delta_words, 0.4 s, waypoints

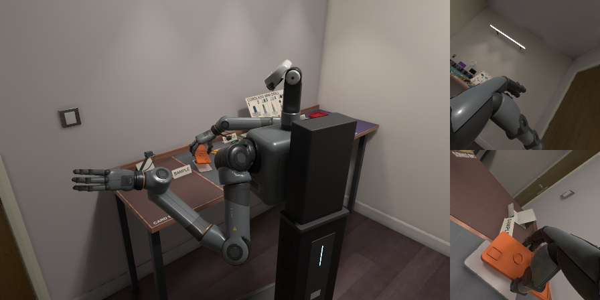R -142 710 1531, -27 94 21, -91 -18 -37, 72, tips 16 2 123, 28 91 125, 6 91 124, -14 43 56. L -434 470 858, -99 2 16, 16 42 90, 96, tips 17 13 122, 29 -106 123, 6 -107 125, -18 -107 121. Base. Camera 793, -1 41 91, 100 1 0

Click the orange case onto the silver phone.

R right 2 down 31 away 1 tipnear 7 tipright 9 close 15t501513501i500495500m500494499r500500500 B500500500
